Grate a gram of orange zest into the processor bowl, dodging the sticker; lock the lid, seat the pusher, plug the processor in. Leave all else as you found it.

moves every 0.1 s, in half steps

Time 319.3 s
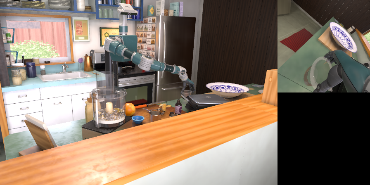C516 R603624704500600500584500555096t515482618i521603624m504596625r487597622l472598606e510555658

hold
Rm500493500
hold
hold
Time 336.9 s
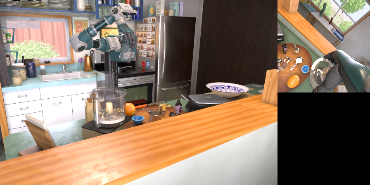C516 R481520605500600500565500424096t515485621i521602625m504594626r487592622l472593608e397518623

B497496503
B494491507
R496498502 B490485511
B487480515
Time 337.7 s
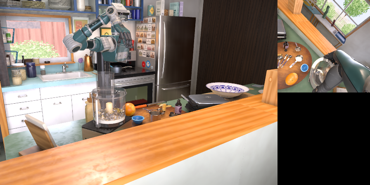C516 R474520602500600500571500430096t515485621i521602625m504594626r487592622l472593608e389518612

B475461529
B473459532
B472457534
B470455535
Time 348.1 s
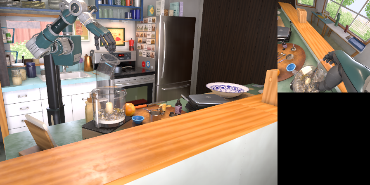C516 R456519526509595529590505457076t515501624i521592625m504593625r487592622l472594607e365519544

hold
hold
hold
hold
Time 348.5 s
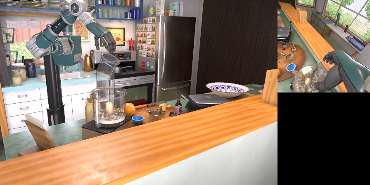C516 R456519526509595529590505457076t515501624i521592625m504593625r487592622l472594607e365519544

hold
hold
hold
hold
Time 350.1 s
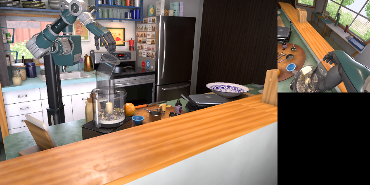C516 R456519526509595529590505457076t515501624i521592625m504593625r487592622l472594607e365519544

hold
hold
hold
hold
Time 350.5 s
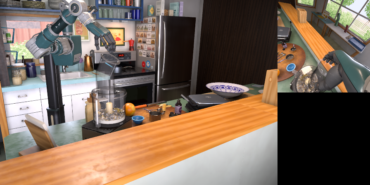C516 R456519526509595529590505457076t515501624i521592625m504593625r487592622l472594607e365519544

hold
hold
hold
hold
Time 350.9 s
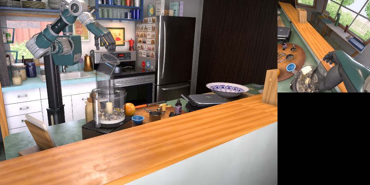C516 R456519526509595529590505457076t515501624i521592625m504593625r487592622l472594607e365519544

hold
hold
hold
hold
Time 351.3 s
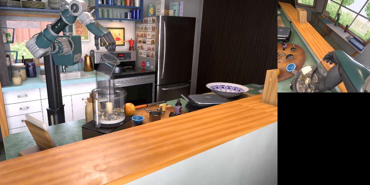C516 R456519526509595529590505457076t515501624i521592625m504593625r487592622l472594607e365519544

hold
hold
hold
hold
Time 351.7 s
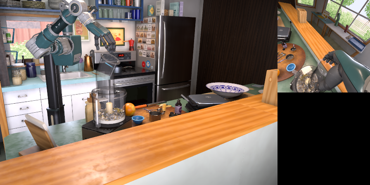C516 R456519526509595529590505457076t515501624i521592625m504593625r487592622l472594607e365519544

hold
hold
hold
hold
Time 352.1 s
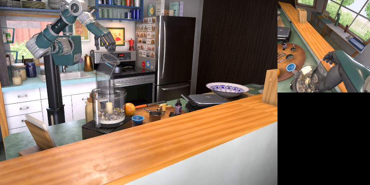C516 R456519526509595529590505457076t515501624i521592625m504593625r487592622l472594607e365519544

hold
hold
hold
hold
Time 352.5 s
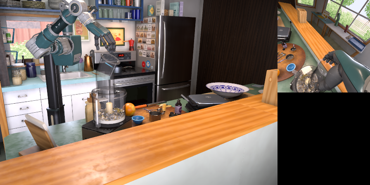C516 R456519526509595529590505457076t515501624i521592625m504593625r487592622l472594607e365519544

hold
hold
hold
hold
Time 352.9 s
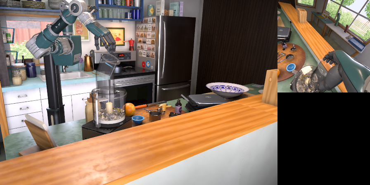C516 R456519526509595529590505457076t515501624i521592625m504593625r487592622l472594607e365519544

hold
hold
hold
hold
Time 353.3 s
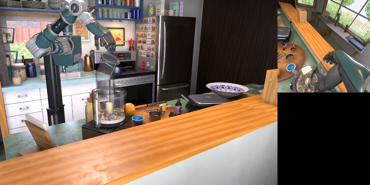C516 R456519526509595529590505457076t515501624i521592625m504593625r487592622l472594607e365519544

hold
hold
hold
hold
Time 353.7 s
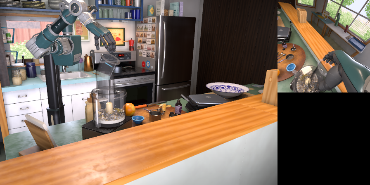C516 R456519526509595529590505457076t515501624i521592625m504593625r487592622l472594607e365519544

hold
hold
hold
hold
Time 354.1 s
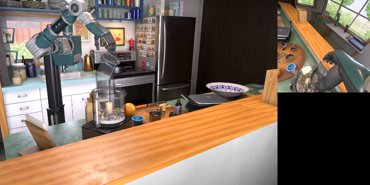C516 R456519526509595529590505457076t515501624i521592625m504593625r487592622l472594607e365519544

hold
hold
hold
hold
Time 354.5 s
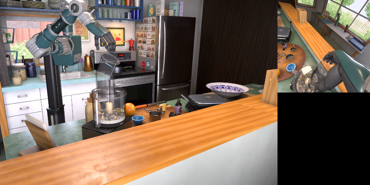C516 R456519526509595529590505457076t515501624i521592625m504593625r487592622l472594607e365519544

hold
hold
hold
hold
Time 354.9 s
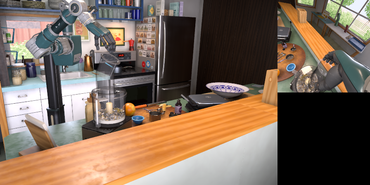C516 R456519526509595529590505457076t515501624i521592625m504593625r487592622l472594607e365519544

hold
hold
hold
hold
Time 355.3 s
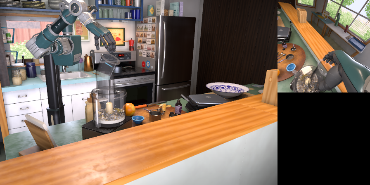C516 R456519526509595529590505457076t515501624i521592625m504593625r487592622l472594607e365519544

hold
hold
hold
hold
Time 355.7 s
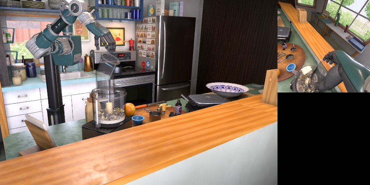C516 R456519526509595529590505457076t515501624i521592625m504593625r487592622l472594607e365519544

hold
hold
hold
hold
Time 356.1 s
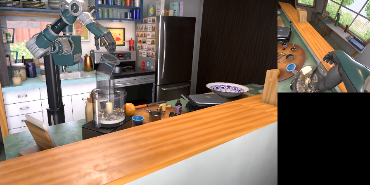C516 R456519526509595529590505457076t515501624i521592625m504593625r487592622l472594607e365519544

hold
hold
hold
hold
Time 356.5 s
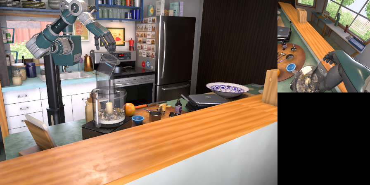C516 R456519526509595529590505457076t515501624i521592625m504593625r487592622l472594607e365519544

hold
hold
hold
hold
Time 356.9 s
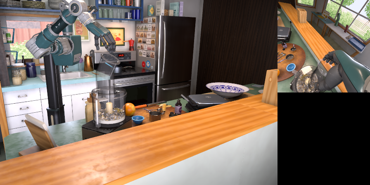C516 R456519526509595529590505457076t515501624i521592625m504593625r487592622l472594607e365519544

hold
hold
hold
hold
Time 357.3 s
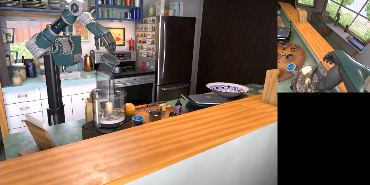C516 R456519526509595529590505457076t515501624i521592625m504593625r487592622l472594607e365519544

hold
hold
hold
hold
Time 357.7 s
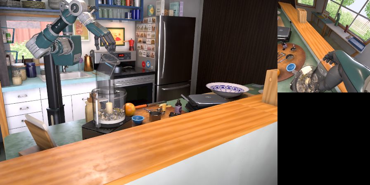C516 R456519526509595529590505457076t515501624i521592625m504593625r487592622l472594607e365519544

hold
hold
hold
hold
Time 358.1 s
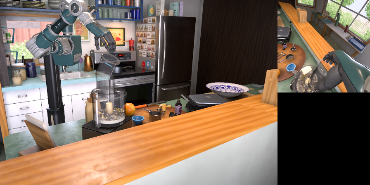C516 R456519526509595529590505457076t515501624i521592625m504593625r487592622l472594607e365519544

hold
hold
hold
hold
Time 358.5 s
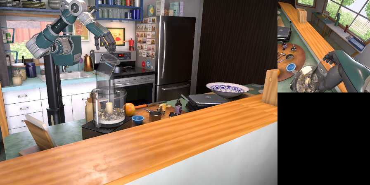C516 R456519526509595529590505457076t515501624i521592625m504593625r487592622l472594607e365519544

hold
hold
hold
hold
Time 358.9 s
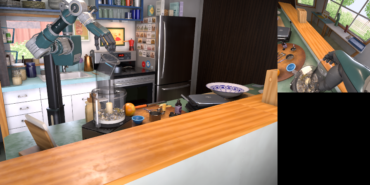C516 R456519526509595529590505457076t515501624i521592625m504593625r487592622l472594607e365519544

hold
hold
hold
hold
